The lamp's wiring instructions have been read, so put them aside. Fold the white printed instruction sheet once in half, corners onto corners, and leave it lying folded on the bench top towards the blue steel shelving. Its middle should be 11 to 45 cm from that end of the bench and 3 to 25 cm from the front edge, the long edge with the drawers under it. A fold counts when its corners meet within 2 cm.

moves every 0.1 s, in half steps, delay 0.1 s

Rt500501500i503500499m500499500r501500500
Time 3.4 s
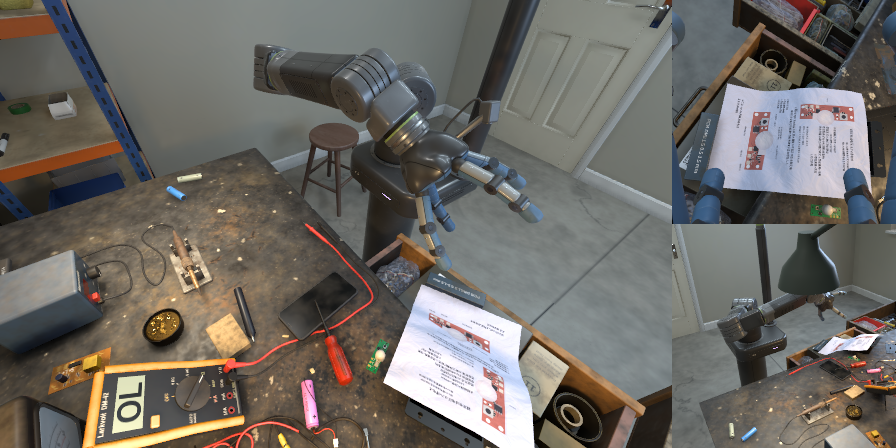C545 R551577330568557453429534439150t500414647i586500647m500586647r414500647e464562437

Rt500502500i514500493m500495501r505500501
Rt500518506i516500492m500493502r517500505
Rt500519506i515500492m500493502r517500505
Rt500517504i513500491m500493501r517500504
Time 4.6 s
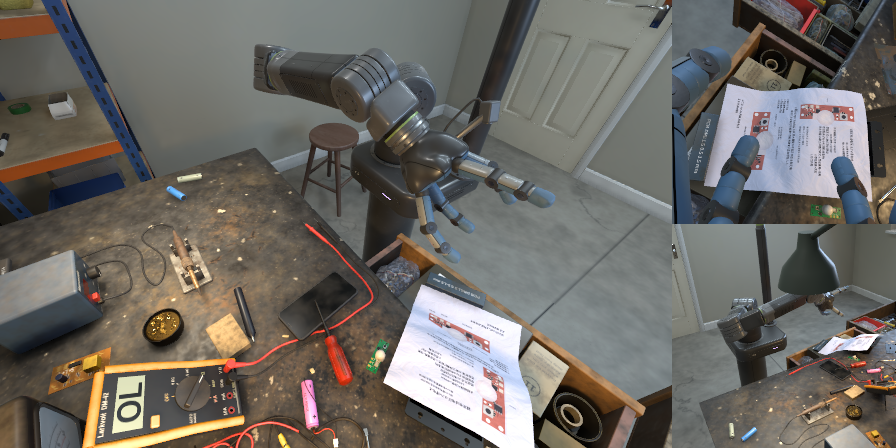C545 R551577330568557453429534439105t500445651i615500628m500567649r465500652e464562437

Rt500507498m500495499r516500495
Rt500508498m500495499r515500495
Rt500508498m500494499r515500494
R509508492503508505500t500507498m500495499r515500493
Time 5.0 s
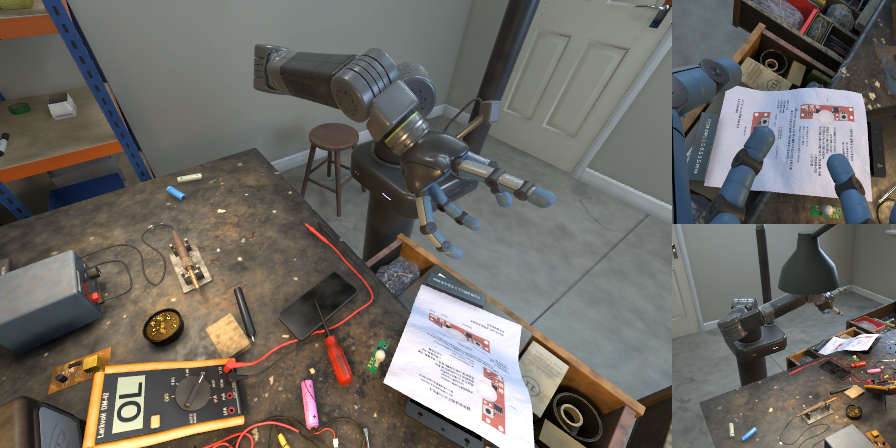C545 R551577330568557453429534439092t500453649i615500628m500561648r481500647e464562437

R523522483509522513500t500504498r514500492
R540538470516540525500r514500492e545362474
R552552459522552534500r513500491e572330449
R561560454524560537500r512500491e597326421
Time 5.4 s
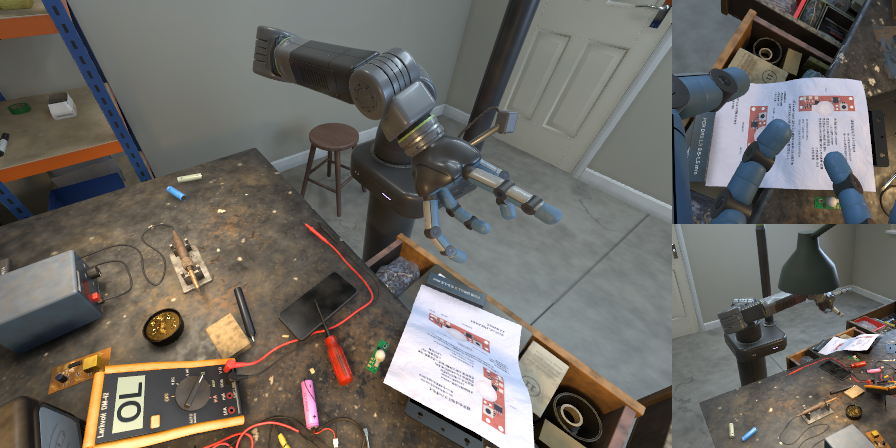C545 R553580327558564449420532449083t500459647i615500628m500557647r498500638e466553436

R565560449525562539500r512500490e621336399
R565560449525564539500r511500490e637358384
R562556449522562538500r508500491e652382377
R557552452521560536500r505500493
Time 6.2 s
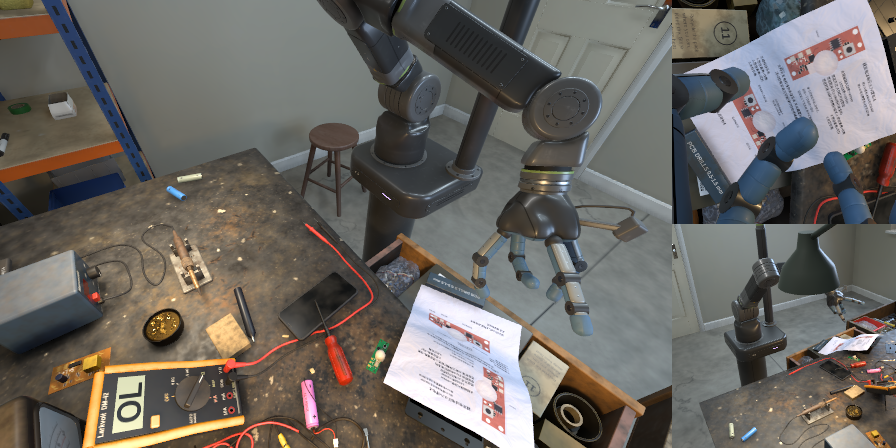C545 R569599312496587451401501510083t500459646i615500628m500557647r515500620e504518404

R555550456519552533500
R558554453520554535500
R560558452521556536500
R555566453519556538500
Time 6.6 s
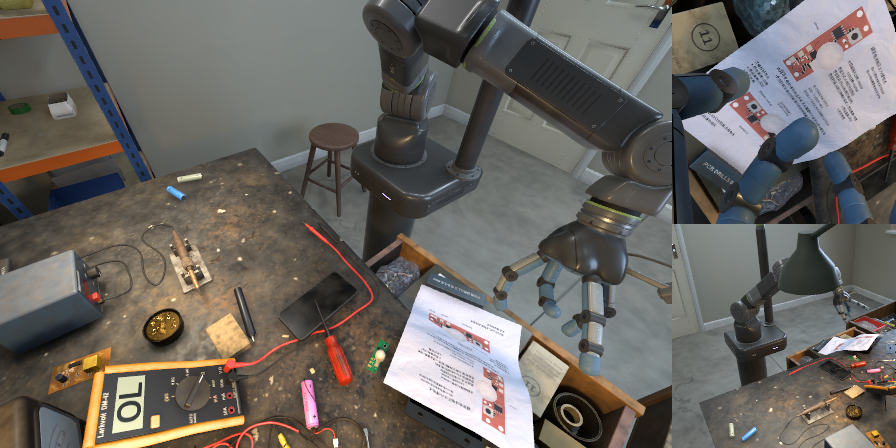C545 R577607305467589468410481539083t500459646i615500628m500557647r515500619e529526381

R549572454518552539500
R532582458510544538500
R515590464503534538500
R499588472495524534500
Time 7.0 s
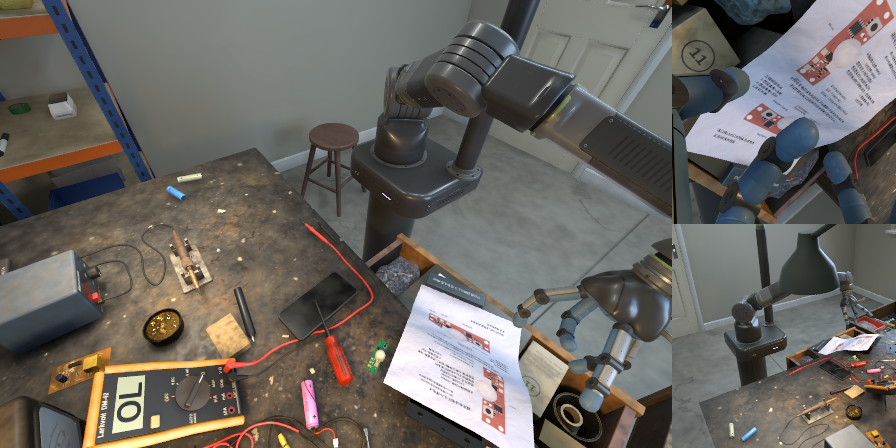C545 R582616299447583485426463556083t500459646i615500628m500557647r515500619e548540371

R490576478494514528500
R490554485493508519500
R492532491
hold
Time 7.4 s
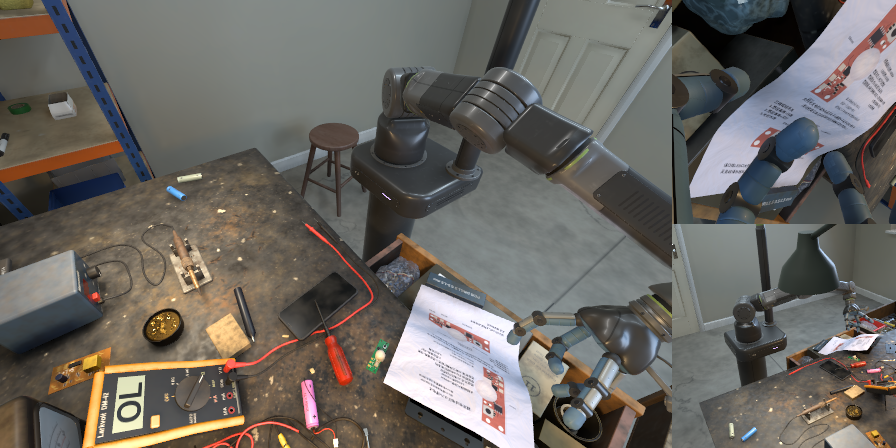C545 R580627296434574488437454563083t500459646i615500628m500557647r515500619e560554367

hold
hold
hold
R487512501
R474526500502500499500
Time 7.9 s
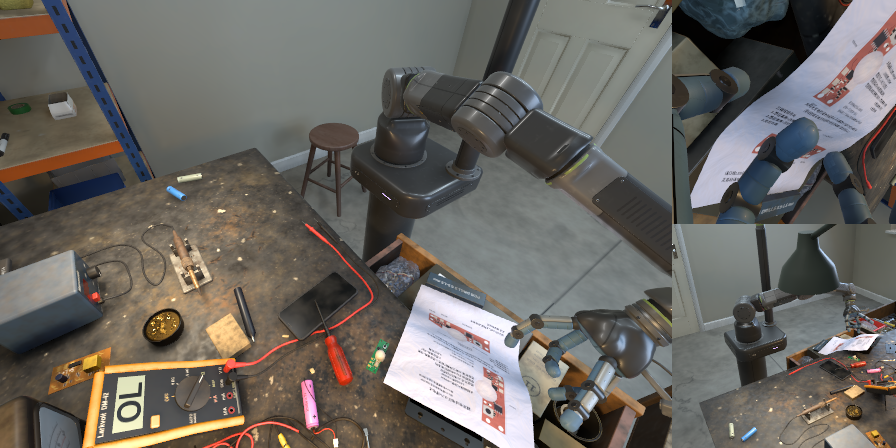C545 R580628296433573487438454564083t500459646i615500628m500557647r515500619e561555367

R464536499
R462538500
R464534499
R468530502
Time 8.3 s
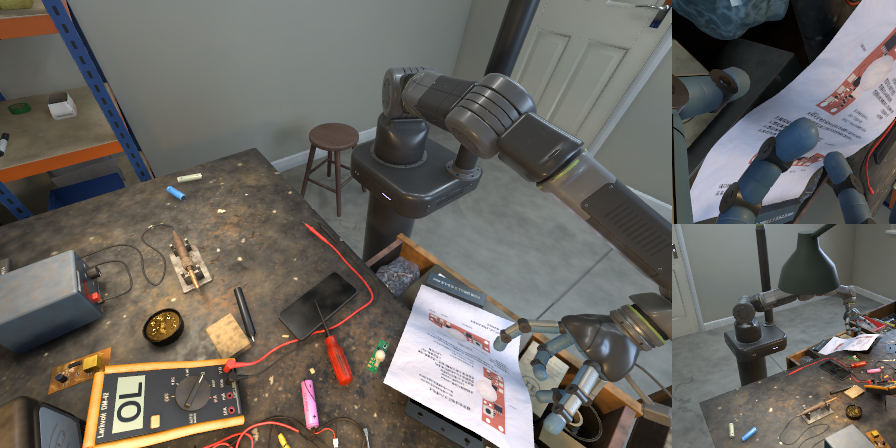C545 R576632296433574488438454563083t500459646i615500628m500557647r515500619e558556366

R471526499
R474524500
R483518499
hold
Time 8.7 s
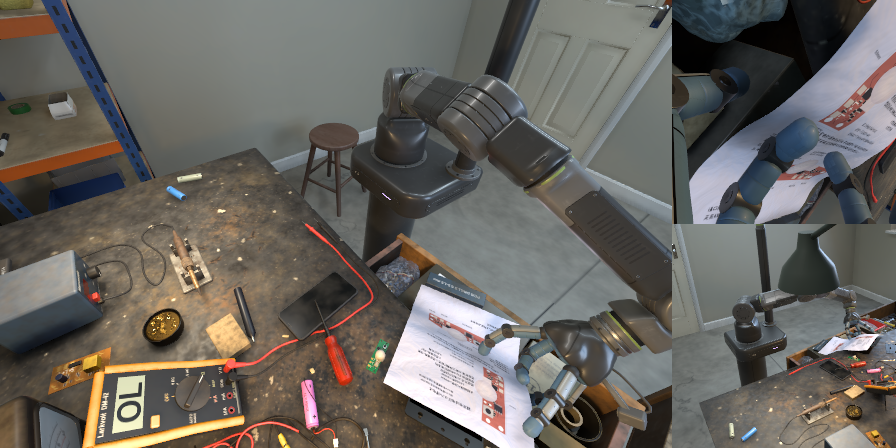C545 R571637296434574488438454563083t500459646i615500628m500557647r515500619e555556365

hold
hold
hold
Rt500510500
Rt500509504
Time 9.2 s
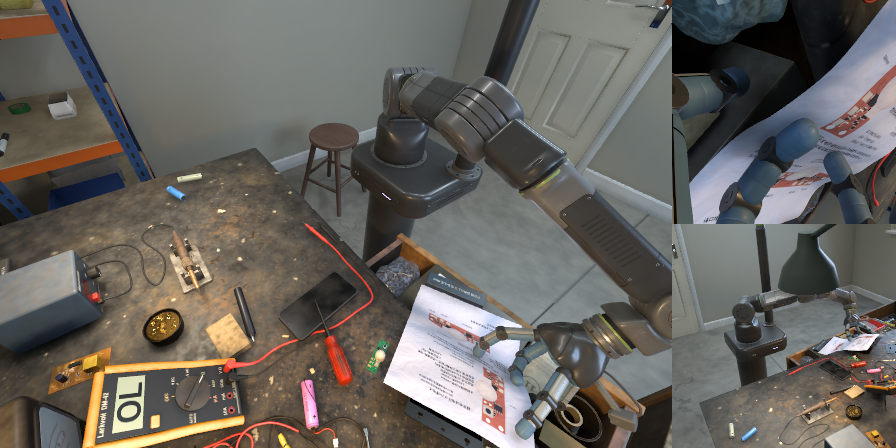C545 R570638296433574488438454563083t500459646i615500628m500557647r515500619e554557365

Rt500513502
Rt500515499
Rt500520496
Rt500519495
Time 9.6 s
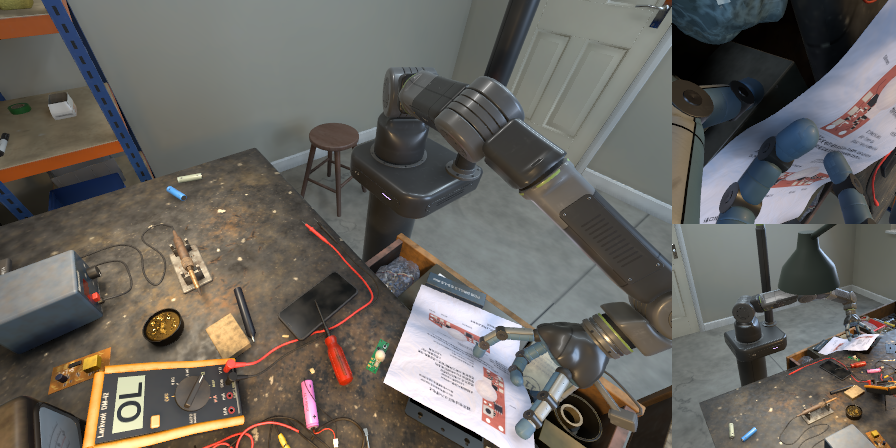C545 R570638296433574488438454563069t500473649i615500628m500557647r515500619e554557365

Rt500518494
Rt500518492
Rt500516492
hold
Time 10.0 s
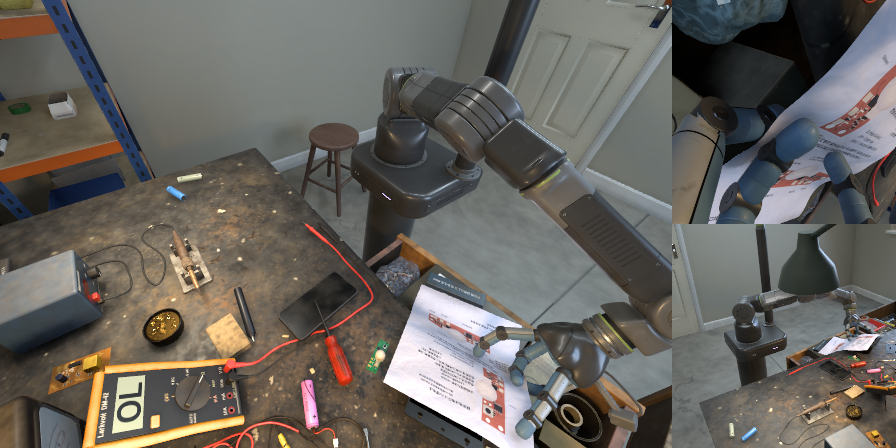C545 R570638296434574488438454563045t500496642i615500628m500557647r515500619e554557365

hold
hold
R503476508502498496500
R507452515503498493500
R508422523504496488500
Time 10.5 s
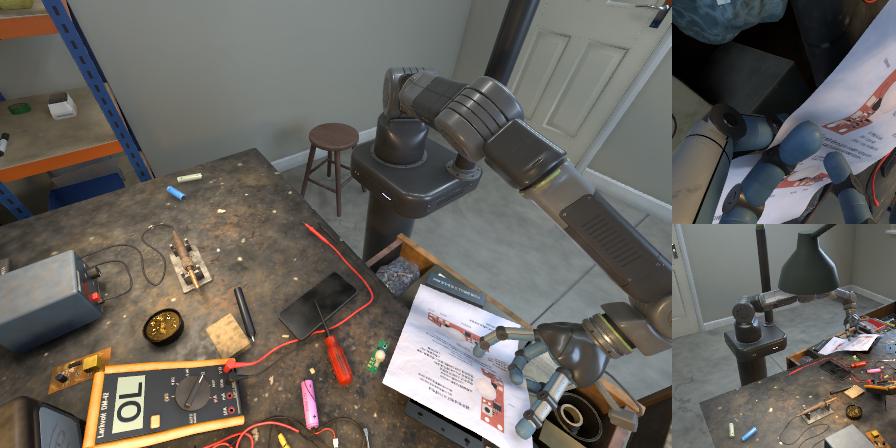C545 R570637296434574488437454563040t500501640i615500628m500557647r516503618e553555366

R505404530507496486500
R490390537509496485500
R475378542511498488500
R458368546512498490500
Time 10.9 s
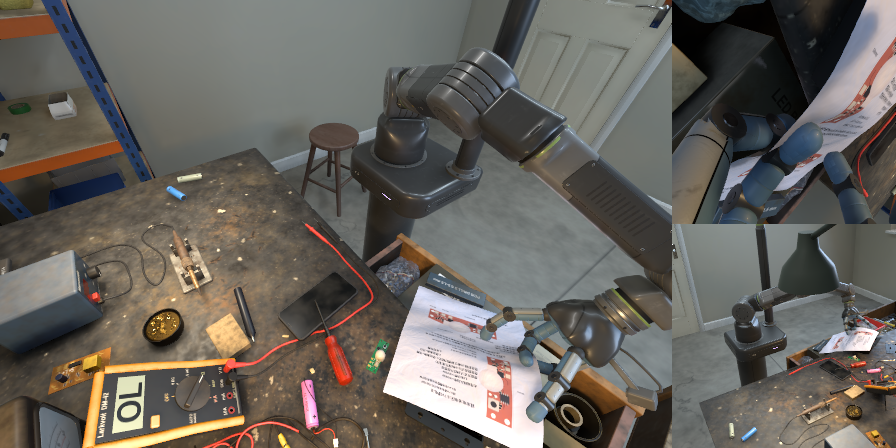C545 R571626300439578489433457560040t500501640i615500628m500557647r516503618e548546368

R445360547513500491500
R435356551513500491500e431414559
R429356552515502493500
R425362557515502493500
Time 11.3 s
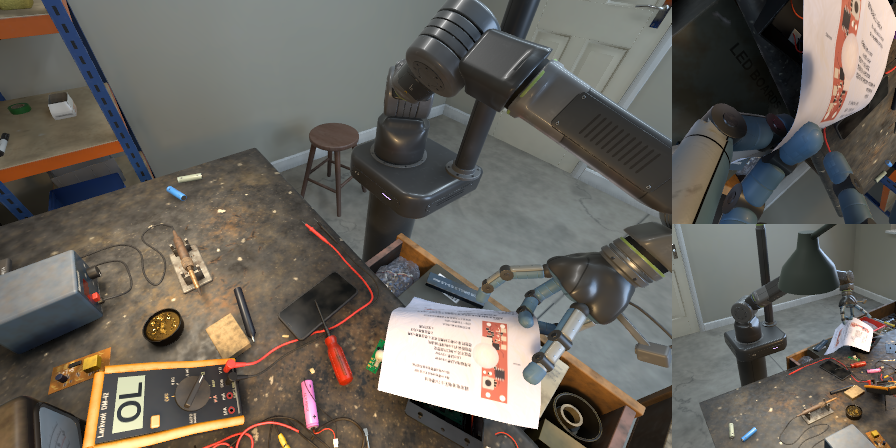C545 R564606307443582493430457557040t500501640i615500628m500557647r516503618e539532375

R419370563516502492500
R410388574516502492500
R400408585516502492500
R390436599515502493500
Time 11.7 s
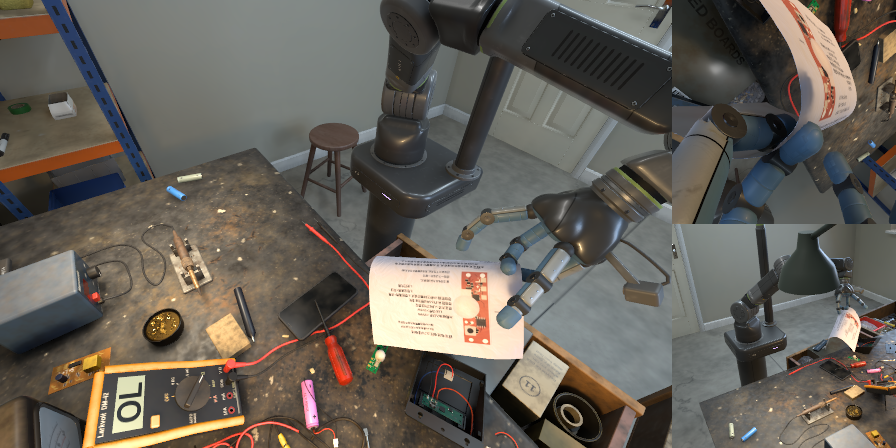C545 R553586316447585500429456554040t500501640i615500628m500557647r516503618e529520386

R385460606513500494500
R384480612513500494500e448436630
R385492614511500495500
R391498608511502495500e489446631
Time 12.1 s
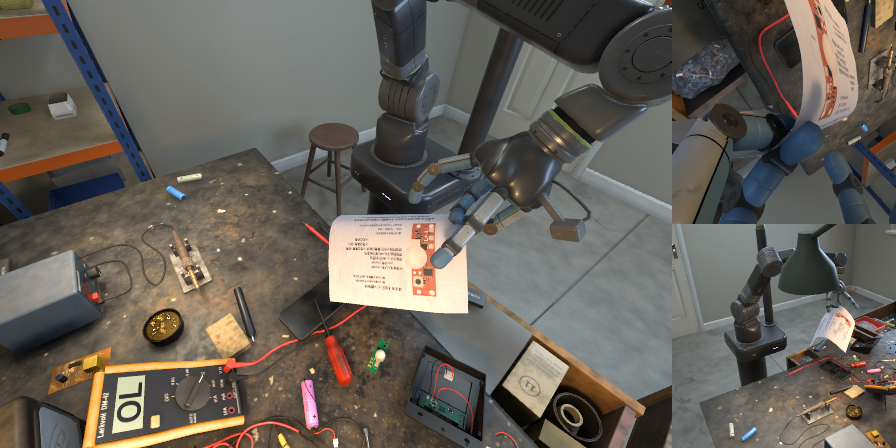C545 R536577331450586505427455552040t500501640i615500628m500557647r516503618e520509404

R396502602510502496500
R402502596510502496500
R406504591510502496500e486480597
R409504589510502496500e444504583
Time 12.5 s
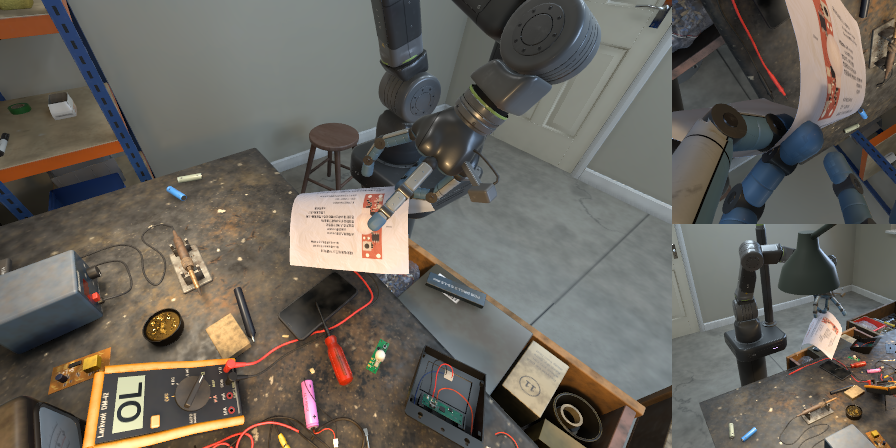C545 R520577346452587509426454549040t500501640i615500628m500557647r516503618e518501424

R406502591510502496500e418522583
R396500602511502495500
R387500610511502495500
R382500616511502495500
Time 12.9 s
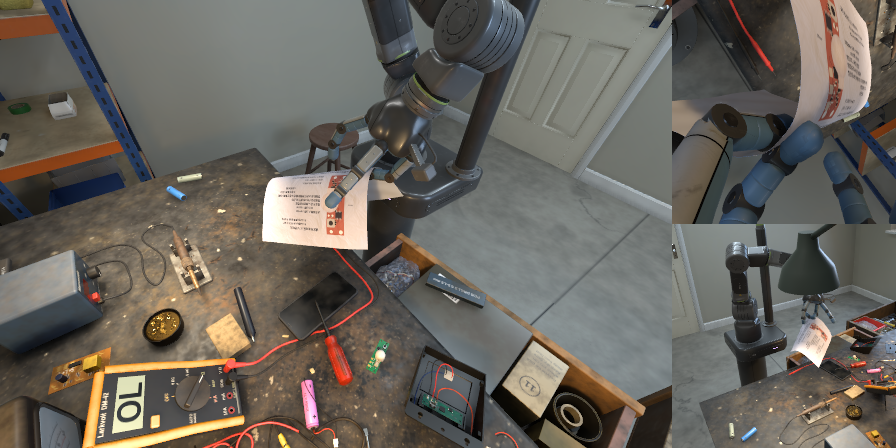C545 R507578360454588514425453548040t500501640i615500628m500557647r516503618e509503437

R378502618511502495500e444540621
R378502618511500495500e464538622
R379502620511500495500e475540620
R379502620511500495500e482544616
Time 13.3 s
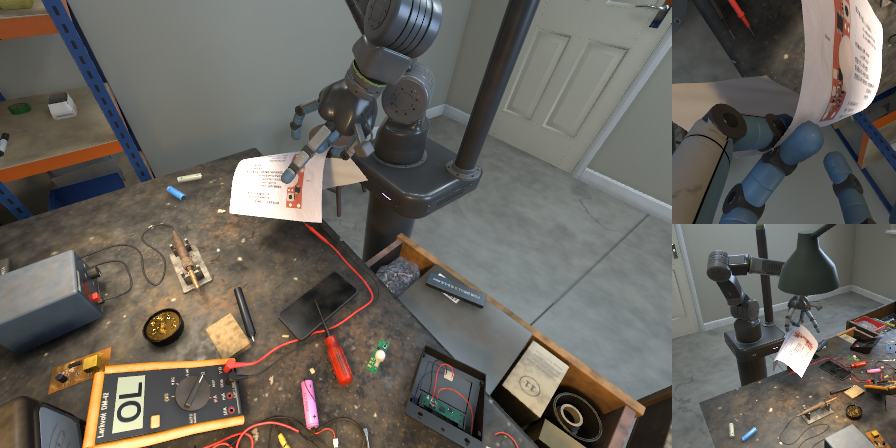C545 R489578377457588519424453545040t500501640i615500628m500557647r516503618e499509454

R381506619511502495500
R383512618511502495500
R390520613510502496500
R396532609508500497500
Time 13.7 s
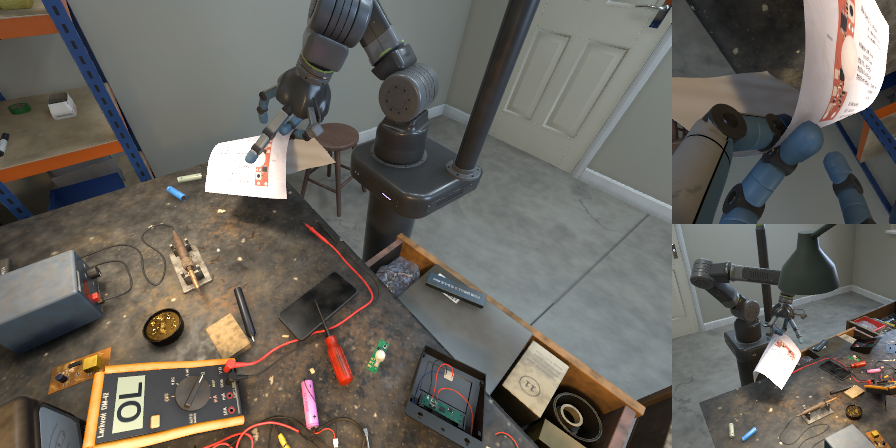C545 R471579395460588524423453543040t500501640i615500628m500557647r516503618e497515471

R405544604506500498500
R411554599506500498500
R423564592
R433574581503500498500
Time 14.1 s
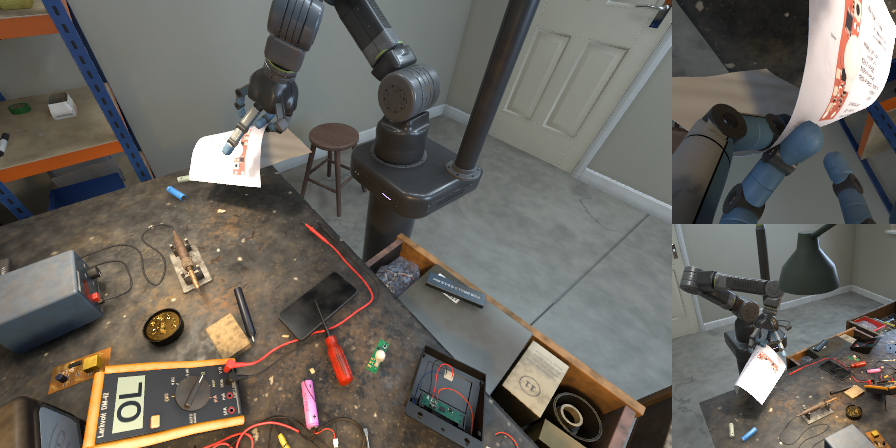C545 R456584411461588527422453542040t500501640i615500628m500557647r516503618e497522484

R453586563
R474596541502500499500
R496602519
R513604501
